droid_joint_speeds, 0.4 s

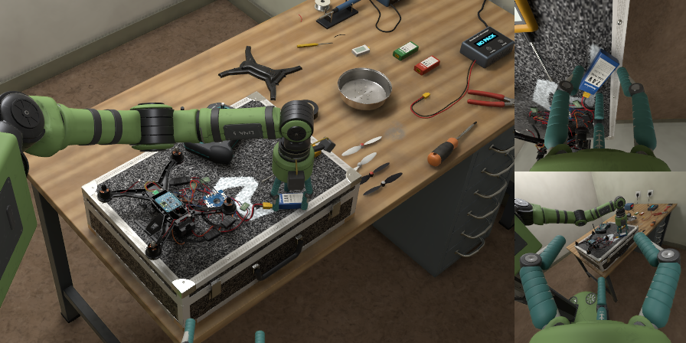R joints 46 30 -16 84 -57 88 -75, 494 -94 1187, -14 99 -7, 94 16 30, 102. L joints 46 40 -21 58 -137 99 68, 533 454 885, 0 0 -100, 96 -27 -1, 57. Torso joints 778. Camera 621 -748 2250, -9 68 -73, 99 17 3

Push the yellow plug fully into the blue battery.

[0.00, 0.00, 0.00, 0.00, 0.00, 0.00, 0.00, 0.00, 0.06, 0.15, -0.20, 0.05, 0.32, 0.21, -0.44, 0.47, -0.001]
